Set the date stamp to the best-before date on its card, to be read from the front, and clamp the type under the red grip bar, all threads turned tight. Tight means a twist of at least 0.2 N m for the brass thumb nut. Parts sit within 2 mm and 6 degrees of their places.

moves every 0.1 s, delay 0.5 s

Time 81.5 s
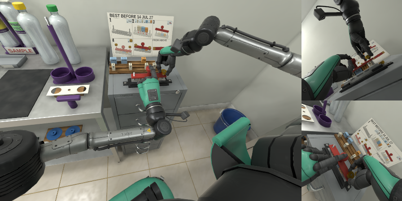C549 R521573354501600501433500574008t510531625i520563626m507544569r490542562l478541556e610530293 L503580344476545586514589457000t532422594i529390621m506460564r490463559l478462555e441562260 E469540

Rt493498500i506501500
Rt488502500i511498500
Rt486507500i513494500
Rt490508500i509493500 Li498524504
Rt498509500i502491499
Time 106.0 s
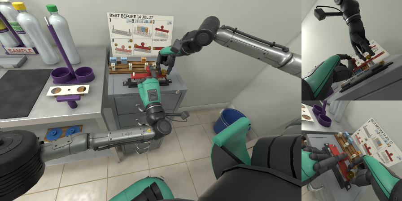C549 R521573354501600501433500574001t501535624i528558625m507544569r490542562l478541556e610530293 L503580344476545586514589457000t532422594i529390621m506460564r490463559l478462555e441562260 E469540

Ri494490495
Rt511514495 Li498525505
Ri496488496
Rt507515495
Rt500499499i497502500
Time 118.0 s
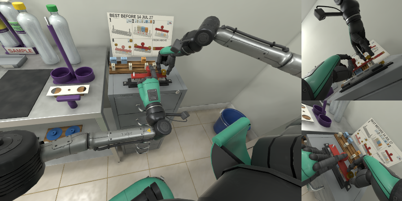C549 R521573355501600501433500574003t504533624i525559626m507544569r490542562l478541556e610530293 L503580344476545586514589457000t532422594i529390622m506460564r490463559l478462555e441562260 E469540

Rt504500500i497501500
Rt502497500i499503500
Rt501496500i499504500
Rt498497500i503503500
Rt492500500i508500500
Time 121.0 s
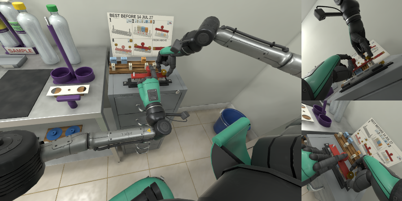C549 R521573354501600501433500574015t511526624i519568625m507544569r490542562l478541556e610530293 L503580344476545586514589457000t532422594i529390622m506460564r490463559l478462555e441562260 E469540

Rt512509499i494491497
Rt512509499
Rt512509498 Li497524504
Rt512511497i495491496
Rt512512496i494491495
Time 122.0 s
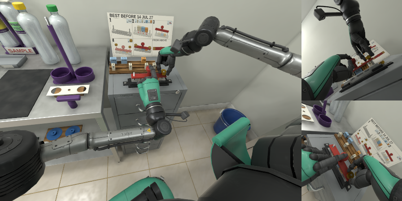C549 R521573354501600501433500574005t506532625i524560626m507544569r490542562l478541556e610530293 L503580344476545586514589457000t532422594i529390621m506460564r490463559l478462555e441562260 E469540

Rt499496499i499504500
Rt498495500i500505500
Rt495497500i504503500
Rt490501500i509500500
Rt486505500i513495500
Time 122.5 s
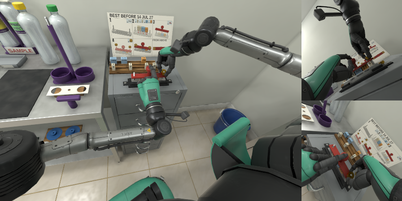C549 R521574354501600501433500574008t516530624i516564625m507544569r490542562l478541556e610530293 L503580344476545586514589457000t532422594i529390621m506460564r490463559l478462555e441562260 E469540

Rt487508500i512493500
Rt494509499i505492499
Rt504511499i498490498
Rt510513498i493487496 Li498525506
Rt513510499i494490497
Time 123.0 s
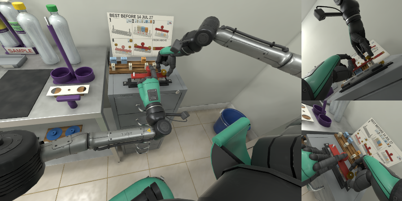C549 R521573355501600501433500574014t508527624i522568626m507544569r490542562l478541556e610530293 L503580344476545586514589457000t532422594i528390621m506460564r490463559l478462555e441562260 E469540

hold
Rt512509499i495492497 Li498526505
Rt512510498 Li498525505
Rt513511497i494491496
Rt513512496i494490496 Li498525505
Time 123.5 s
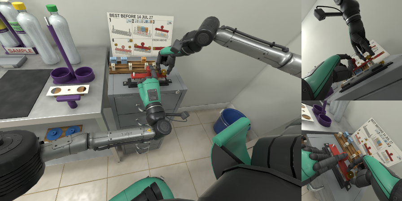C549 R521574355501600501433500574001t501535624i527558625m507544569r490542562l478541556e610530293 L503580344476545586514589457000t532422594i529390621m506460564r490463559l478462555e441562260 E469540

Rt513513496
Ri496488495
Rt510515495i497488496
Rt504500499i496501500
Rt502498499i498503500
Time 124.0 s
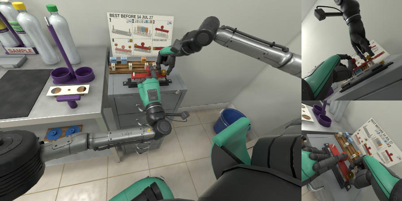C549 R521573355501600501433500574005t506532625i523561626m507544569r490542562l478541556e610530293 L503580344476545586514589457000t532422594i529390622m506460564r490463559l478462555e441562260 E469540

Rt501496500i499505500
Rt499497500i502504500 Li497525504
Rt493499500i507501500
Rt488503500i512497500
Rt486507500i513493500
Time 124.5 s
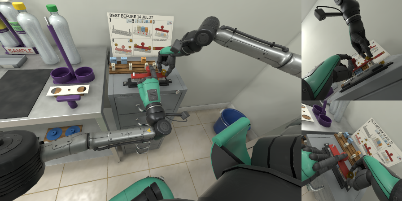C549 R521573355501600501433500574010t514529624i515565626m507544569r490542562l478541556e610530293 L503580344476545586514589458000t532422594i529390622m506460564r490463559l478462555e441562260 E469540

Rt491508500i508492500 Li497525505
Rt500510499i501491498
Rt508513499i494488497
Rt511513498i493487496
Rt512509499i495492497
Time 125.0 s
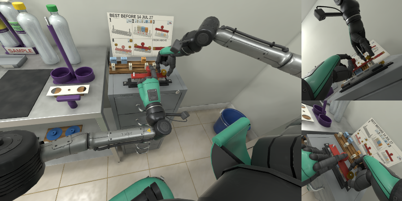C549 R521573354501600501433500574013t505528624i525567626m507544569r490542562l478541556e610530293 L503580344476545586514589457000t532422594i529390621m506460564r490463559l478462555e441562260 E469540

Rt513508499
Rt513509498i495492496
Rt513510497i495491496
Rt513511496i494491496
Rt513512496i495490496
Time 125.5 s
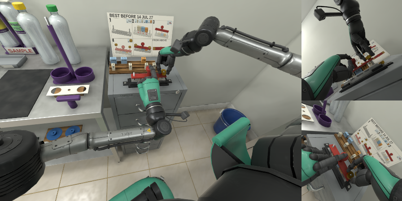C549 R521573354501600501433500574000t501536624i527557625m507544569r490542562l478541556e610530293 L503580344476545586514589457000t532422594i528390621m506460564r490463559l478462555e441562260 E469540

Ri495489496 Li498525506
Rt511514495i496488496
hold
Rt504499499i498502500
Rt502496500i500505500
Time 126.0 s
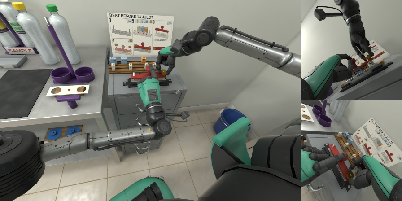C549 R521573355501600501433500574006t507531624i522562625m507544569r490542562l478541556e610530293 L503580344476545586514589457000t532422594i528390621m506460564r490463559l478462555e441562260 E469540

Rt500496500 Li498525505
Rt495498500i504502500
Rt489502500i510498500
Rt486506500i513495500
Rt488507500i511493500
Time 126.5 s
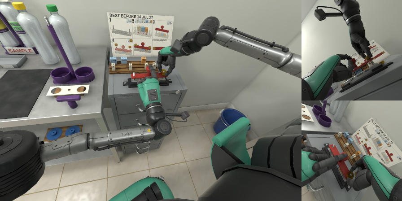C549 R521573355501600501433500574011t514529624i515565626m507544569r490542562l478541556e610530293 L503580344476545586514589457000t532422594i529390622m506460564r490463559l478462555e441562260 E469540

Rt497509499i504492499
Rt506511499i497489498
Rt511513498i493486496
Rt512509499i494491497 Li497524504
Rt512509499
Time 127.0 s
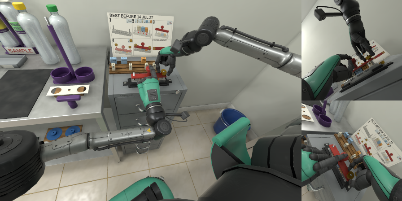C549 R521573355501600501433500574010t502529624i528565626m507544569r490542562l478541556e610530293 L503580344476545586514589458000t532422594i529390622m506460564r490463559l478462555e441562260 E469540

Ri495491496
Rt512510498i494491496 Li497525505
Rt513510497
Rt513511496i494490496
Rt513513496i495489496
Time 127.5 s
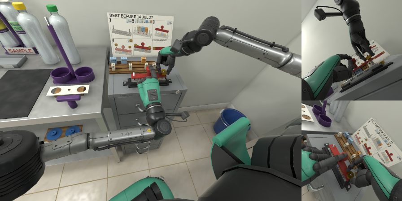C549 R521573355501600501433500574001t502535624i527558625m507544569r490542562l478541556e610530293 L503580344476545586514589458000t532422594i529390621m506460564r490463559l478462555e441562260 E469540

Rt512514495i495488495
Rt511515495
Rt505500499i497501499 Li498525505
Rt503497500i499503500
Rt502496500i500504500
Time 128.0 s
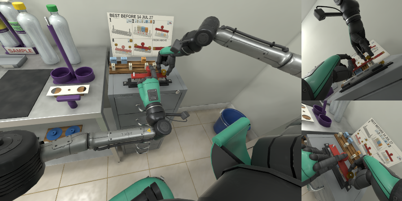C549 R521573355501600501433500574007t507531624i521562626m507544569r490542562l478541556e610530293 L503580344476545586514589457000t532422594i529390621m506460564r490463559l478462555e441562260 E469540

Rt498497500i503503500
Rt491500500i508500500
Rt486504500i512496500
Rt486507500i512493500
Rt493508500i507493500
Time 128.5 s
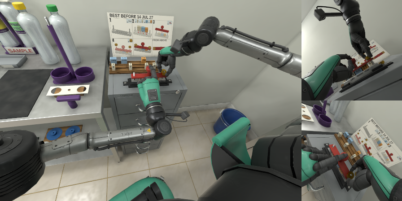C549 R521573354501600501433500574013t515527624i515567625m507544569r490542562l478541556e610530293 L503580344476545586514589457000t532422594i529390621m506460564r490463559l478462555e441562260 E469540

Rt503510499i500491498
Rt510513499i494487497 Li497525506
Rt511513498i493487496
Rt512509499i495491497
Ri495491496
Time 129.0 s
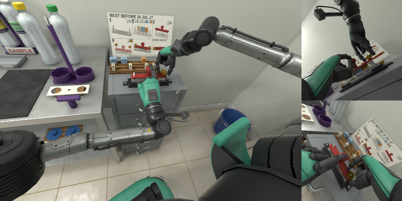C549 R521573355501600501433500574008t499530624i529563626m507544569r490542562l478541556e610530293 L503580344476545586514589457000t532422594i529390621m506460564r490463559l478462555e441562260 E469540

Rt513509498i495491496
Rt513510497i494491496 Li498525505
Rt514510496i494490496
Rt514512496i494490496
Rt514513496
Ri497488496
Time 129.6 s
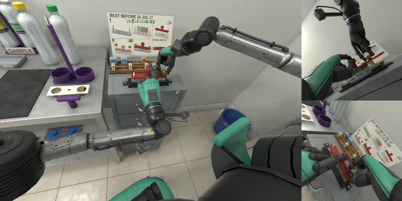C549 R521573355501600501433500574001t502535624i527558625m507544569r490542562l478541556e610530293 L503580344476545586514589457000t532422594i529390622m506460564r490463559l478462555e441562260 E469540

hold
Rt506498500i497503500
Rt505495500i498505500
Rt503496500i500505500 Li497525504
Rt495498500i505502500
